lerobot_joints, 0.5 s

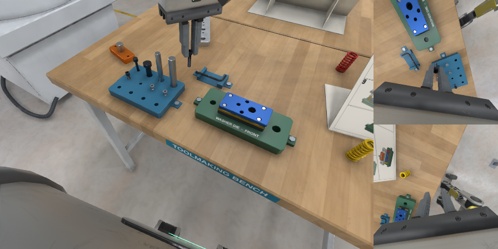R joints 139 80 -110 132 -65 105 119, 280 -301 216, 0 0 -100, -91 -42 0, 27. L joints 122 32 -118 94 117 -79 96, 463 147 171, 0 0 -100, -69 73 0, 12. Torso joints 402. Base. Head 20 54. Camera 108 25 404, 55 20 -81, 34 -94 0
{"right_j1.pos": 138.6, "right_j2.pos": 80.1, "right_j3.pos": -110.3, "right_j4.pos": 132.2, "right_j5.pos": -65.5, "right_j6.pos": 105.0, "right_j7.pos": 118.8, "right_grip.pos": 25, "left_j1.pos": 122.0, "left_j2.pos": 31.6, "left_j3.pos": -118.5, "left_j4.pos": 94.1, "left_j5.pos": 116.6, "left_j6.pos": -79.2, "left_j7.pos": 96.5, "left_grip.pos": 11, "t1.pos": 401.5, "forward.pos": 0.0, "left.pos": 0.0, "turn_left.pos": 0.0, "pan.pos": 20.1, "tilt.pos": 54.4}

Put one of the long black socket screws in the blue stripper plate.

{"right_j1.pos": 138.5, "right_j2.pos": 80.2, "right_j3.pos": -110.3, "right_j4.pos": 132.2, "right_j5.pos": -65.6, "right_j6.pos": 104.8, "right_j7.pos": 118.8, "right_grip.pos": 25, "left_j1.pos": 119.8, "left_j2.pos": 8.2, "left_j3.pos": -118.7, "left_j4.pos": 81.2, "left_j5.pos": 124.3, "left_j6.pos": -74.1, "left_j7.pos": 141.2, "left_grip.pos": 0, "t1.pos": 402.1, "forward.pos": 0.0, "left.pos": 0.0, "turn_left.pos": 0.0, "pan.pos": 20.1, "tilt.pos": 54.4}
